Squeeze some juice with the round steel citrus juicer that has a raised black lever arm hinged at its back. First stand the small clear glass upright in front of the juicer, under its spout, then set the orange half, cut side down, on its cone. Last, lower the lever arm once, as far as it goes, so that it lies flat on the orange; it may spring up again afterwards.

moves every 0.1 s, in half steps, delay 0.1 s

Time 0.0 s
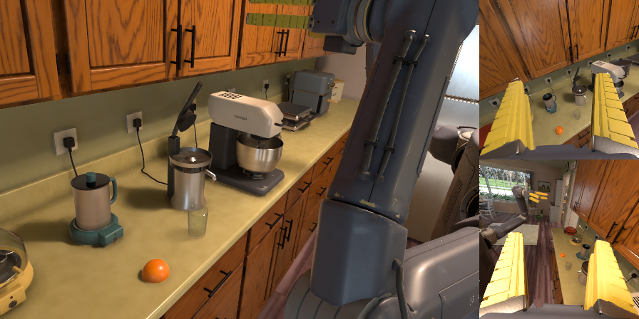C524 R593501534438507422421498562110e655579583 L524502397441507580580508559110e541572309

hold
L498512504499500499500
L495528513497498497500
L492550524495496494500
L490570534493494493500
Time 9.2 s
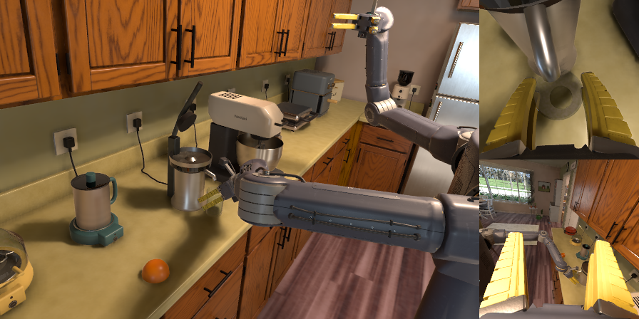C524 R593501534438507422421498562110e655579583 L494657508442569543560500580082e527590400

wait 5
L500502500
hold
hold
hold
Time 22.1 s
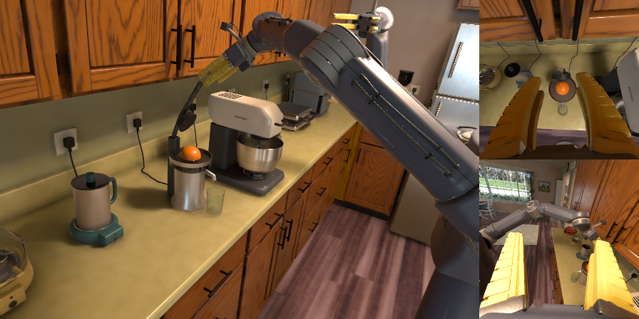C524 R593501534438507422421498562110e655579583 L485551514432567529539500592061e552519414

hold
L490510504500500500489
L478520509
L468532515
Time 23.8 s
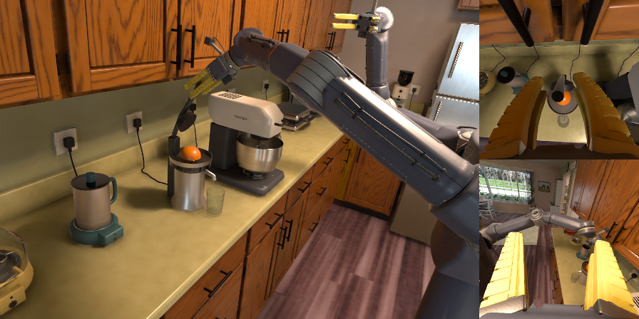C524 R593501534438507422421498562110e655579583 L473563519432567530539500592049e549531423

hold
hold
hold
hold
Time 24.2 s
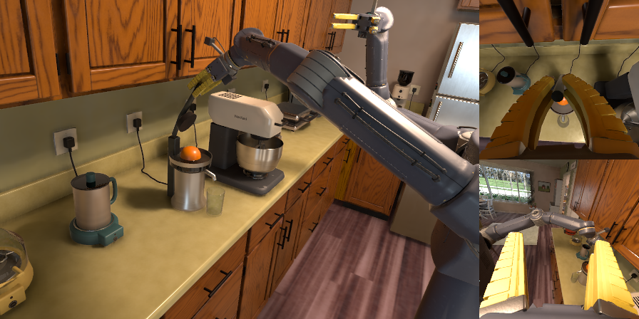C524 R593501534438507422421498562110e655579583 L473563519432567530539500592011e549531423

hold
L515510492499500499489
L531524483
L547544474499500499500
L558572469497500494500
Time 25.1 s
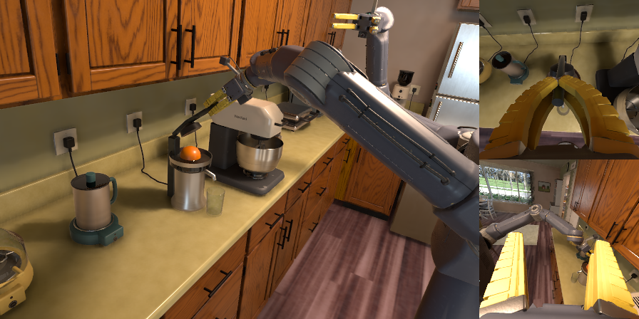C524 R593501534438507422421498562110e655580583 L488578511432568529539500592000e544526410

L525604486506500519500e490522504
L516594491507500523500
L509590495509500524500
L501586499509500522500
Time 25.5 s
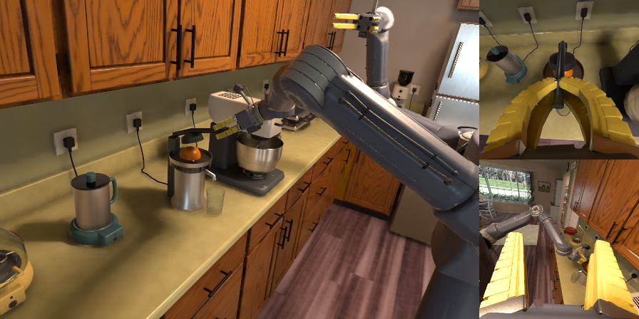C524 R593501534438507422421498562110e655579583 L495595507423554533539500592000e542529408

L499584501508500517500
L496582504505500514500e499542541
L491574505501500510500e515522549
L491562505498500504500e522508548
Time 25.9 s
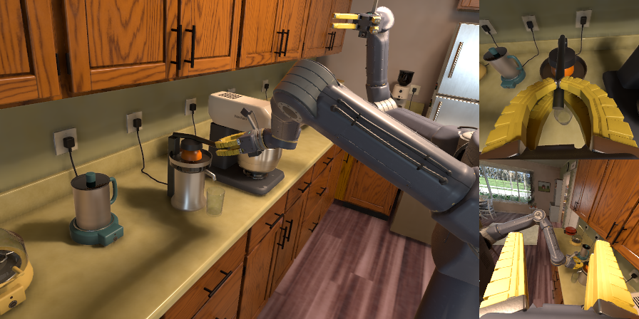C524 R593501534438507422421498562110e655579583 L496607506415539537539499592000e541536414

L493550504e513510532
Le502514517
hold
L496532504
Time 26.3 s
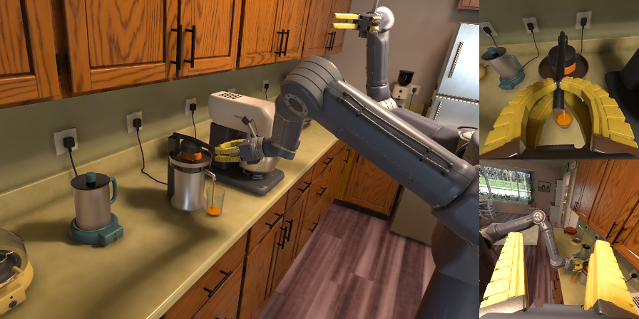C524 R593501534438507422421498562110e655579583 L496611507414536537539499592000e545534420

L496516504496500496500
L497500503496500493500
L497486503495500491500
L496480504492500485500
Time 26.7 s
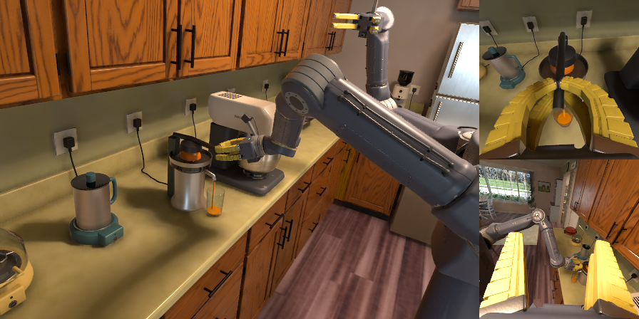C524 R593501534438507422421498562110e655579583 L496608506415538536539499592000e545531417

L493474504490500480500e504476480
L490470507488500475500e505474479
L485458508486500472500e505476479
L478448512485500468500e504480483
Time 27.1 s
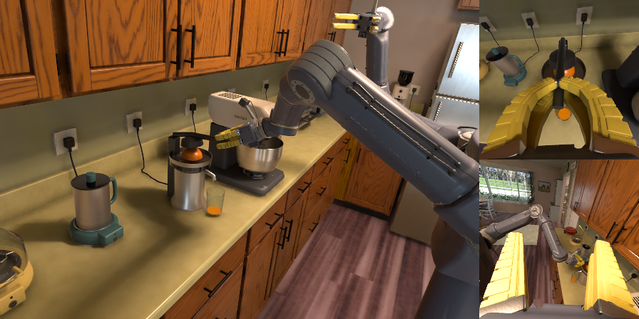C524 R593501534438507422421498562110e655579583 L496599507420549534539500592000e547525413

L469440517486502467500e505490493
L461434522489502473500
L448434529
L439440534500500497500
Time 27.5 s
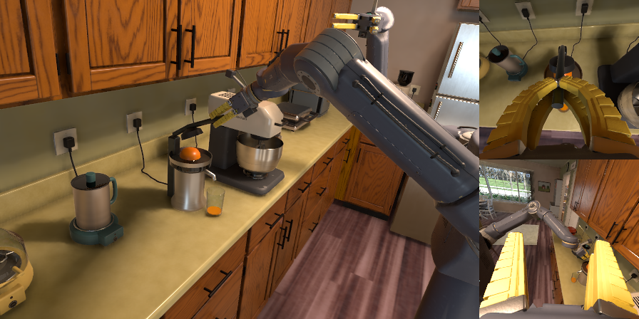C524 R593501534438507422421498562110e655579583 L490582510432568529540500592000e549521411

L437452535
L439464534503500503500
L452482527
L465496518500498503500
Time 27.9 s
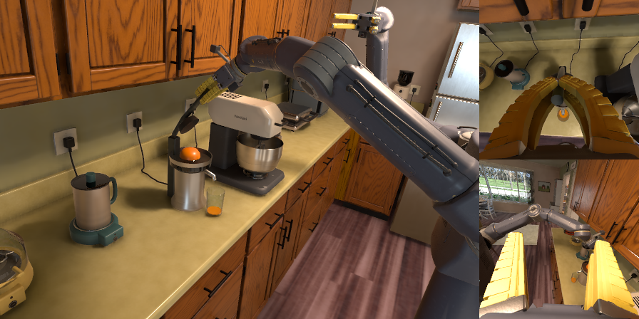C524 R593501534438507422421498562110e655579583 L477567517433568529540500592000e550525420

L480508510
hold
L496516501
hold
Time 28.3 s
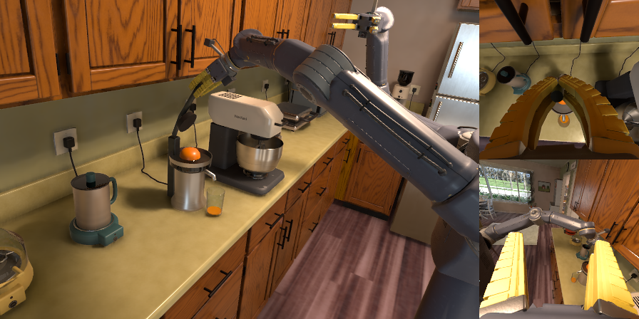C524 R593501534438507422421498562110e655579583 L473564519432567529540501592000e551528425

L496516501501500499540
L496516501503500500540
L496516501501498501540
L496516501500498500540
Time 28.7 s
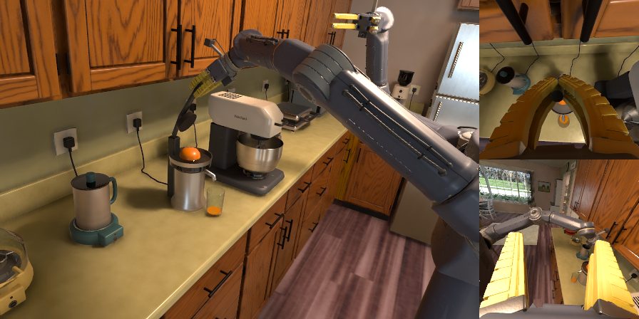C524 R593501534438507422421498562110e655579583 L473564519432567530540500592000e551528424

L496518501501498499540
L492520497501498499535
hold
L493524498
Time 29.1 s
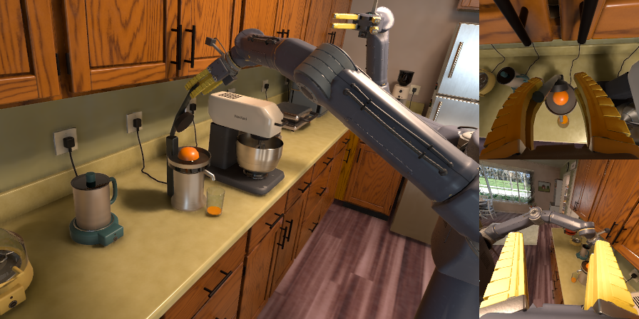C524 R593501534438507422421498562110e655579583 L473564519431567529539500592057e551528425

L497506500
L513486496
L524478491
L539472481
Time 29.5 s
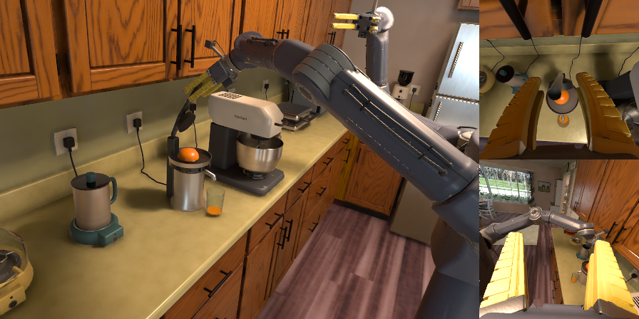C524 R593501534438507422421498562110e655579583 L474565519432567529539500592061e551528424

L554470470500500503500
L566474462503500506500
L571482459504500507500
L567488461503500506500
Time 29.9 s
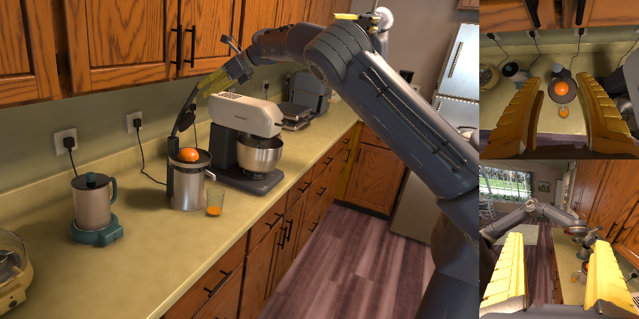C524 R593501535438507422421498562110e655580583 L487559512429564530539500592061e553516414

L557492467501500504500
L541496476501500504500
L526498484
L512500492
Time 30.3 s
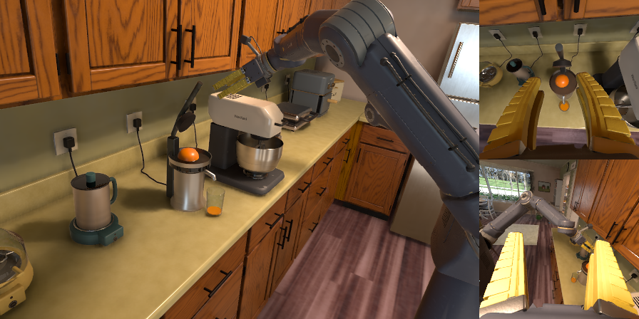C524 R593501534438507422421498562110e655580583 L498558505426560532540500592061e557507404

hold
L500500500
hold
hold
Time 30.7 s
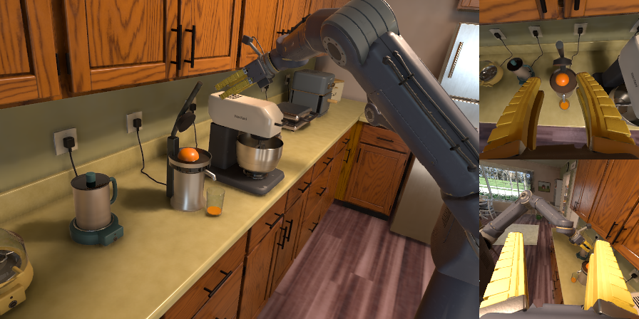C524 R593501534438507422421498562110e655579583 L499558505427560531539500592061e557506403

hold
hold
hold
hold
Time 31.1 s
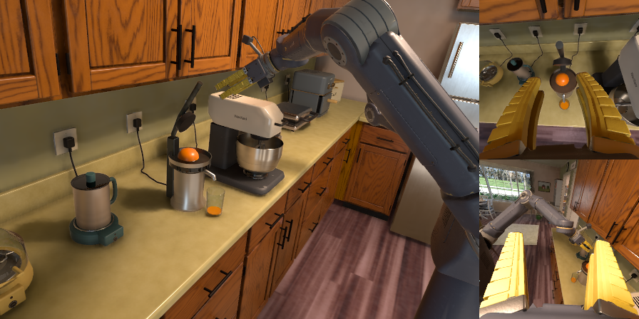C524 R593501534438507422421498562110e655579583 L499557505427560531539500592061e557506403

hold
hold
hold
hold
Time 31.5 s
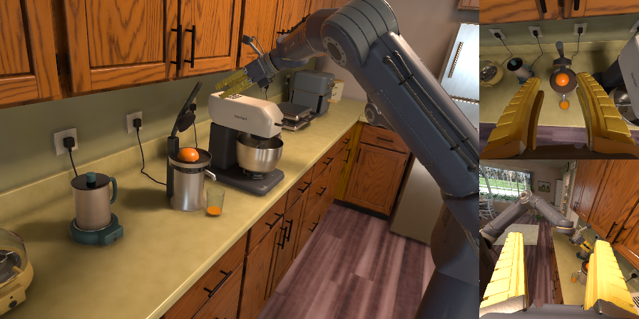C524 R593501534438507422421498562110e655579583 L499558505427560531539500592061e557506403

done
